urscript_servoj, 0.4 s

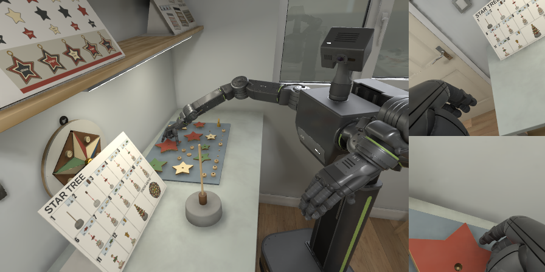R joints 94 52 -120 63 -94 26 -117, 683 -408 31, 22 34 -91, 84 -54 0, 59, tips 13 -9 104, 13 88 104, 5 37 62, -8 34 56, -18 33 50. L joints 43 120 -16 112 115 -72 12, 363 437 346, 0 0 -100, -100 0 0, 81, tips 13 10 103, 18 -89 104, 3 -90 105, -11 -90 102, -24 -88 86. Torso joints 694. Base. Camera 635 746 704, -11 -86 -49, -99 15 -5
servoj([1.6335, 0.9002, -2.0885, 1.0976, -1.6367, 0.4536, -2.0503]) # right
rq_move(67) # right
set_thumb([0.013, -0.009, 0.104]) # right
set_index([0.013, 0.088, 0.104]) # right
set_middle([0.005, 0.037, 0.062]) # right
set_ring([-0.008, 0.034, 0.056]) # right
set_little([-0.018, 0.033, 0.050]) # right
servoj([0.7528, 2.0881, -0.2875, 1.9516, 2.0106, -1.2491, 0.2050]) # left
rq_move(0) # left
set_thumb([0.013, 0.010, 0.103]) # left
set_index([0.018, -0.089, 0.104]) # left
set_middle([0.003, -0.090, 0.105]) # left
set_ring([-0.011, -0.090, 0.102]) # left
set_little([-0.024, -0.088, 0.086]) # left
set_torso([0.694])
set_base([0.000, 0.000, 0.0000])

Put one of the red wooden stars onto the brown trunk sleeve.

servoj([1.6135, 0.8917, -2.0904, 1.0843, -1.6453, 0.4338, -2.0385]) # right
rq_move(72) # right
set_thumb([0.013, -0.007, 0.104]) # right
set_index([0.013, 0.086, 0.105]) # right
set_base([0.000, 0.000, 0.0001])
